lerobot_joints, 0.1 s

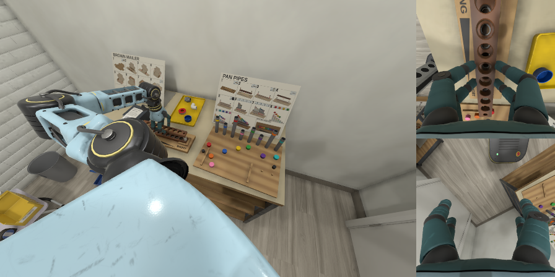R joints -13 123 35 120 127 -89 -46, 364 -262 406, 0 0 -100, 0 100 0, 112, tips 19 -66 131, 19 66 131, -19 66 131, -19 -66 131. L joints 99 121 -118 98 -98 70 13, 213 608 101, 0 0 -100, 84 54 0, 28, tips 19 21 130, 19 -22 131, -19 -22 131, -19 21 131. Torso joints 731. Base. Head 52 53. Camera 97 60 664, 37 48 -80, 79 -61 0
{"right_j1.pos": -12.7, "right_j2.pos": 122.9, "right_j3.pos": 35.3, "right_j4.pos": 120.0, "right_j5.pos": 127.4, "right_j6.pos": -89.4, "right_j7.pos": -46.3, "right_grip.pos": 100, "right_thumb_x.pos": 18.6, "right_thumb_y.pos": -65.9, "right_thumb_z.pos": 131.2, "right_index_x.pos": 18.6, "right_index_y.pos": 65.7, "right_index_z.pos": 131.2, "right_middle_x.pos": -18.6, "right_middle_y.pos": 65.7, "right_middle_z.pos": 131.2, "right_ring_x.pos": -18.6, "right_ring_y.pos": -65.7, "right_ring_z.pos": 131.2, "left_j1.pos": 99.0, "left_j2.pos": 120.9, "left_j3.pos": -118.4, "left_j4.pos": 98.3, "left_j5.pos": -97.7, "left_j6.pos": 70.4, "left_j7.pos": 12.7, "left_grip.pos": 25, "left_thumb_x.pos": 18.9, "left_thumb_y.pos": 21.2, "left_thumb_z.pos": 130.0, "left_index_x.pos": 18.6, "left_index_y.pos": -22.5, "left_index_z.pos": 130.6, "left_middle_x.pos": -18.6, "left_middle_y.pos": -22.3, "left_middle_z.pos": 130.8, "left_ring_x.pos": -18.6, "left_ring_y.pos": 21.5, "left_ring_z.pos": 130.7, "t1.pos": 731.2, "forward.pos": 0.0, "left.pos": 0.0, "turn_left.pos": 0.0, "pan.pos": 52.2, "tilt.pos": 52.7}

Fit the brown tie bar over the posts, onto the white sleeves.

{"right_j1.pos": -12.7, "right_j2.pos": 122.9, "right_j3.pos": 35.3, "right_j4.pos": 120.0, "right_j5.pos": 127.4, "right_j6.pos": -89.4, "right_j7.pos": -46.3, "right_grip.pos": 100, "right_thumb_x.pos": 18.6, "right_thumb_y.pos": -65.8, "right_thumb_z.pos": 131.2, "right_index_x.pos": 18.6, "right_index_y.pos": 65.7, "right_index_z.pos": 131.2, "right_middle_x.pos": -18.6, "right_middle_y.pos": 65.7, "right_middle_z.pos": 131.2, "right_ring_x.pos": -18.6, "right_ring_y.pos": -65.7, "right_ring_z.pos": 131.2, "left_j1.pos": 99.0, "left_j2.pos": 120.5, "left_j3.pos": -119.3, "left_j4.pos": 97.9, "left_j5.pos": -97.7, "left_j6.pos": 69.6, "left_j7.pos": 12.8, "left_grip.pos": 11, "left_thumb_x.pos": 18.9, "left_thumb_y.pos": 3.1, "left_thumb_z.pos": 123.0, "left_index_x.pos": 18.6, "left_index_y.pos": 8.4, "left_index_z.pos": 115.7, "left_middle_x.pos": -18.6, "left_middle_y.pos": 8.7, "left_middle_z.pos": 116.3, "left_ring_x.pos": -18.6, "left_ring_y.pos": -9.5, "left_ring_z.pos": 116.3, "t1.pos": 731.1, "forward.pos": -0.1, "left.pos": 0.0, "turn_left.pos": 0.0, "pan.pos": 52.1, "tilt.pos": 52.7}
